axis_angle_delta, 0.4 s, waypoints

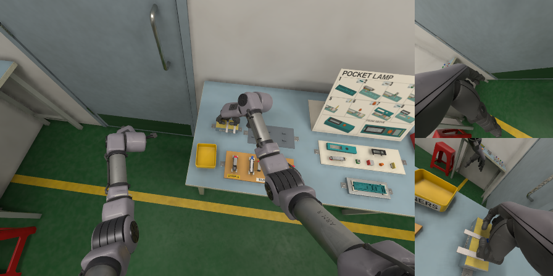R 601 -233 873, 0 0 -100, 57 82 0, 7, tips 16 31 109, 22 62 110, 5 44 74, -11 40 66, -27 38 59. L 664 219 834, 3 20 -98, -93 -34 -10, 96, tips 15 12 123, 26 -105 124, 5 -106 125, -16 -106 122, -40 -102 103. Base. Camera 218 -18 1644, 40 -12 -91, -29 -96 0

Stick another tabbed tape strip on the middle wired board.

right position: -0.7 0.2 -1.7; rotation: 0.14 -0.16 -0.98 0.2; gripper: 0.7; thumb: 0.0 0.0 0.0; index: 0.0 0.0 0.0; middle: 0.0 0.0 0.0; ring: 0.0 0.0 0.0; little: 0.0 0.0 0.0
left position: -0.1 0.0 0.0
base: 0.0 0.0 0.0
